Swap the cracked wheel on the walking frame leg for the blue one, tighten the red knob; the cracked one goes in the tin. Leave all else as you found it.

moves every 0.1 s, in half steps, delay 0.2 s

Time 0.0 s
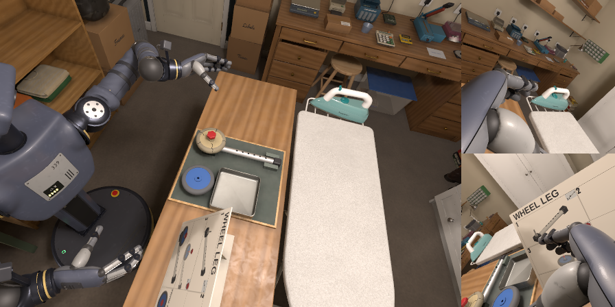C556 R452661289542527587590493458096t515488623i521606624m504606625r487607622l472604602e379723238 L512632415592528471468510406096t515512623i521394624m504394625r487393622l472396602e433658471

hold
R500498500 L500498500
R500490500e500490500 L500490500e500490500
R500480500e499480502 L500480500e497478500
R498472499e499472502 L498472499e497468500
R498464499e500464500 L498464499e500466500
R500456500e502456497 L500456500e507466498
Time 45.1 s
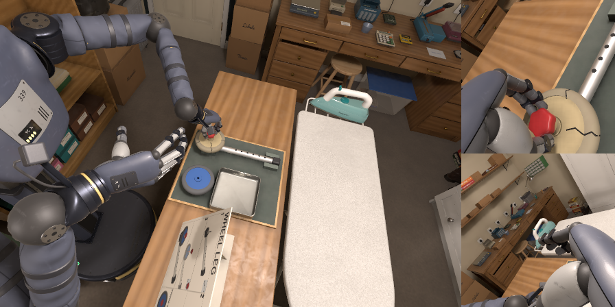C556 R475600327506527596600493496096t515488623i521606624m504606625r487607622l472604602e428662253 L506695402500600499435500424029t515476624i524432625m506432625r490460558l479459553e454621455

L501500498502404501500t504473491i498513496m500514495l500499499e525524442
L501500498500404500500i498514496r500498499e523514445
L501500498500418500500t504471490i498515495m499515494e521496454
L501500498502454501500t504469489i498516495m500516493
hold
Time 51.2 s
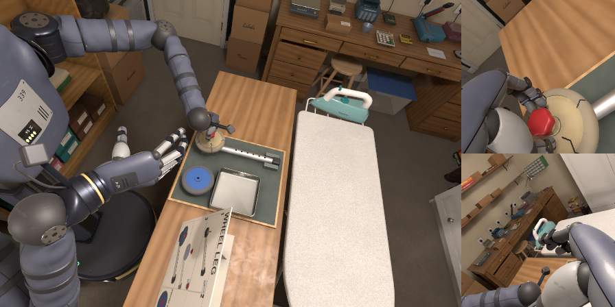C556 R475600327506527596600494496096t515488623i521606624m504606625r487607622l472604602e428662253 L506694402500600500463500407042t515481624i524425626m506424626r490458557l478459552e462620443

L499498502500594500500l500500503
L499500502500594500500r500501505l500500502e452478562
Re501498496 L500500500497592500500r500500502
L500500500497592500500r500500502l501500501e452478552
L500500503498594499500l501500501
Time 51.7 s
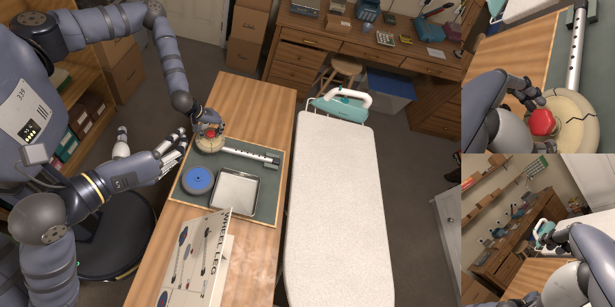C556 R475599327506527596600493496096t515488623i521606624m504606625r487607622l472604602e427662253 L506694402500600501404500471045t515483624i524424626m506423626r490460565l478460558e451613460

L502498501498586499500e472470529
L500498503497570500500l500501501
L502498501497558500500
L503500500498550499500
L504498501498530499500
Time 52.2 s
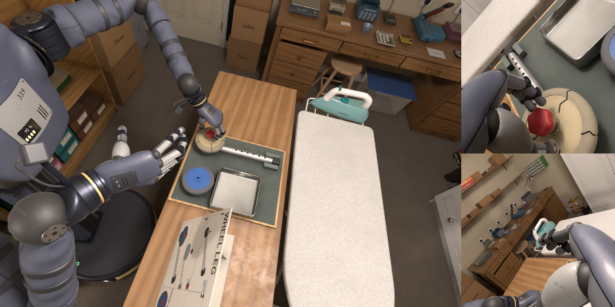C556 R475600327506527596600494496096t515488623i521606624m504606625r487607622l472604602e427661252 L505695402499600500412499548045t515483624i524424626m506423626r490460566l479461559e442606469

L503498502500510500500e507478490
hold
hold
L500500500500498500500t500496500i500505500m500505500
L500500500500496500500t500488500i500511500m500512500e495514506
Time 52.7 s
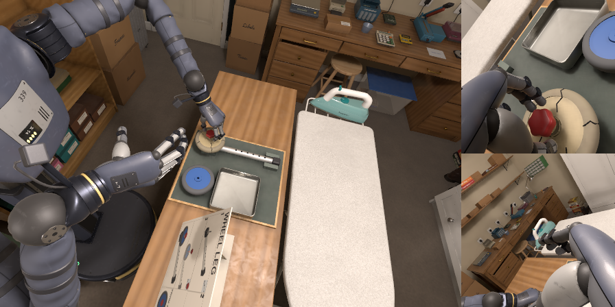C556 R475600327506527596600494496096t515488623i521606624m504606625r487607622l472604602e428662252 L506694402500600500423500564045t515483624i524424626m506423626r490460566l478461559e444599467

L500500500500494500500t501489498i499505499m500505498r500500499l501500499
L499500502500490500500t500499500i499503500m500503500r500500499l501500500
L500502500502470501500t501489498i499507499m500507498
L500502500502448501500t503473492i498516496m500516495r500500497l500499498
L499500502500436500500t505458482i497523492m499522490l500500497
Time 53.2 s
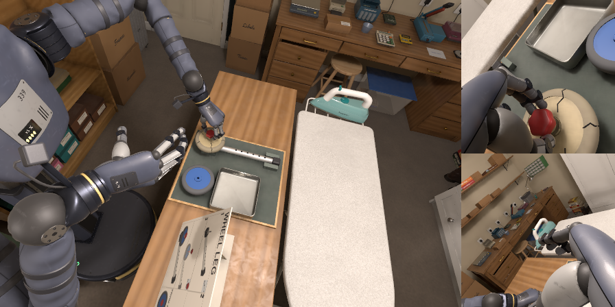C556 R475600327506527596600493496096t515488623i521606624m504606625r487607622l472604602e427662252 L506694402500600500418500557033t515477624i524430626m506429626r490460566l479461559e443602468

L500500500500424500500t506458481m499522490r500500497l501500497e515530486
L500500500501412498500t506459482i497523492m499523490r500500497l501499498
L500500500501406498500t505461483i497522492m499522491r500500497l501499498
L501502498500406500500t505464486i497521493m499520492r500500497l500500498e551522443
L501502498502406501500t504469488i498518494m500517493r500500497l500500498
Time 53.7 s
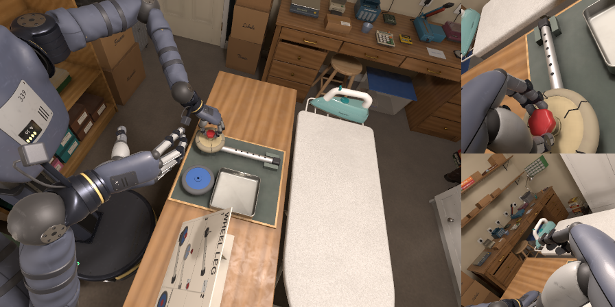C556 R475600327506527596600493496096t515488623i521606624m504606625r487607622l472604602e428662252 L506694402500600500401500490028t515475624i524432626m506431625r490460561l479460555e445612466

L500500500502406501500t503473491i499515496m501515495l500500498e550518435
L500500500502406501500t503476492i499514496m500513495r500499498l500499498
L500500500502406501500t503478494i498512497m499512496
L500502500502406501500t503480495i498511497r500499499l500499499e532526436
L500500500500406500500r499499499l500499499
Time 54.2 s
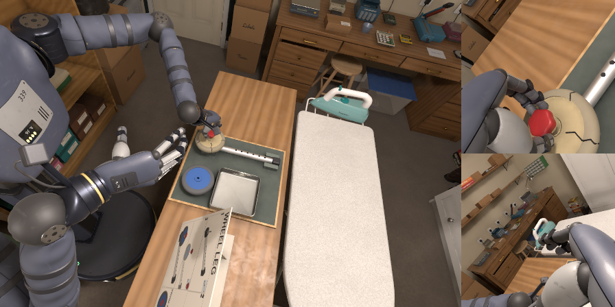C556 R475600327506527596600494496096t515488623i521606624m504606625r487607622l472604602e428662252 L506694402500600500447500415029t514476624i525433626m506431626r490459558l479460552e458618451

L501500498500406500500t503476493i498512496m500513495
L501502498499414502500t503473492i498514496m500514495r499499499e517514456
L500500497499448502500t504471491m500515494r500499499
L501500498500482500500t504469489i497516495m500516493r500498499
L500502500
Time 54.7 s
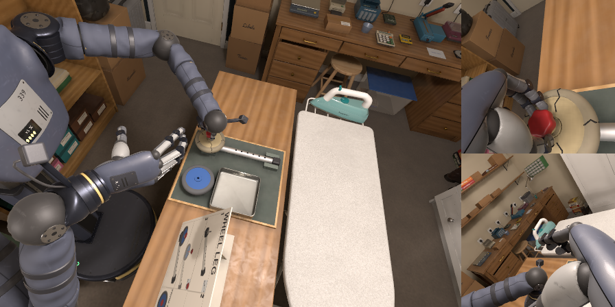C556 R475600327506527596600493496096t515488623i521606624m504606625r487607622l472604602e427662252 L506694402500600500528500404029t514476624i524433625m506431626r490458556l478458551e464624436

Lt505470490m499516494
L500500500500502500500t503477494i498512497m499512496
L501500498500504500500t501492498i500504499m500504499
L501502498500514500500t499501500i500499500m501499500
L500502500500550500500t499502500i500498500m501498500
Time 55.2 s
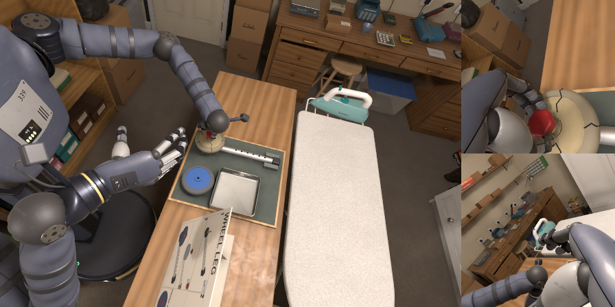C556 R475600327506527596600493496096t515488623i521606624m504606625r487607622l472604602e428662252 L506694402500600500530500405029t515476624i524432626m505431626r490457556l478458551e464624435

L500500500500588500500t499503500i500498500m500497500e488472541
L500500500500606500500t499504500i500497500m500497500
L500500500500608500500t500506500i500494500m500494500r500501502l500502504e474468560
L497500500500606500500t501504500m500496500r500503504l500501503
L497498500497606500500t501502500m500498499r500501505l501502506e455472571
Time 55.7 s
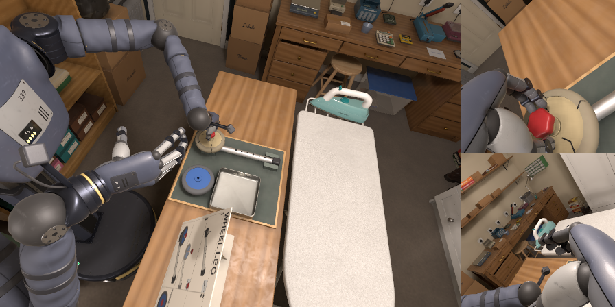C556 R475600327506527596600494496096t515488623i521606624m504606625r487607622l472604602e428662252 L506694402500600500462500407038t514480624i524428626m506427626r490457556l478458551e462620443

L499500502497606500500r500501503l501501504
L499500502498608499500r500500502l500500503e444472570
L499500502498608499500r500500502l500500502
L500498503498604499500r500500502
Re500500500 L500498503498588499500r500500502e469472529
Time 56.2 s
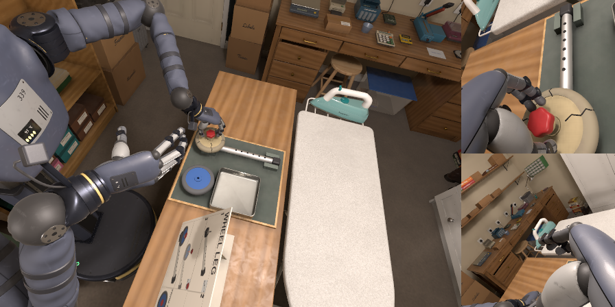C556 R475600327506527596600493496096t515488623i521606624m504606625r487607622l472604602e427662252 L506695402500600500403500475045t515483624i524423626m506424625r490459561l478461557e449612462

L502500501497572500500r500500502l501500501
L503498500499564502500r500500502
L504498501498544499500
Lr500501501
Lr500501501
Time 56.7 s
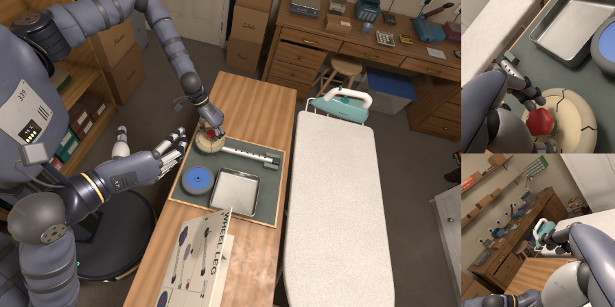C556 R475600327506527596600493496096t515488623i521606624m504606625r487607622l472604602e428662252 L506694402500600500418499557045t515483624i524423626m506424625r490459565l479461559e443603468

L499498502500500500500
hold
L500500500t500498500i500503499m500501500
L500500500500498500500t500490500i500511499m500510500
L500500500500496500500t501494500i500504500m500502500
